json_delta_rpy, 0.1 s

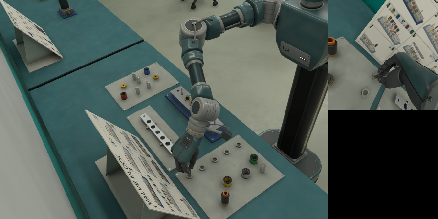R 655 89 858, 0 0 -100, 98 18 0, 4, tips 15 36 124, 24 54 126, 7 54 126, -10 40 60, -21 39 54. Base. Camera 957 577 1733, -31 -63 -71, -84 54 -11

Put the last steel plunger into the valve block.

{"arm": {"position": {"x": 0.2, "y": -0.1, "z": 2.0}, "grip": 0.00}}
